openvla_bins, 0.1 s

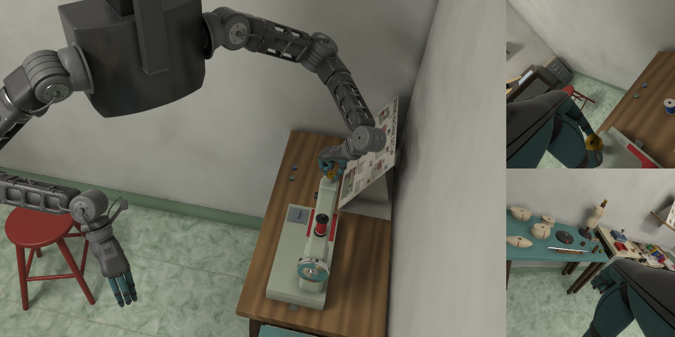R -332 289 1274, -2 73 68, 52 59 -62, 96, tips 15 -12 123, 21 106 124, 4 106 125, -13 107 122. L 245 17 1574, -1 75 66, 83 37 -42, 12, tips 15 -27 124, 15 -63 125, 7 -45 63, -10 -43 56. Base. Camera 1355, 2 -73 -68

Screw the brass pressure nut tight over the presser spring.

128 128 128 128 128 128 255 128 128 128 128 128 128 128 128 128 128 128 128 128 128 129 129 134 132 0 128 131 128 128 125 129 128 128 128 128 128 128 128 128 128
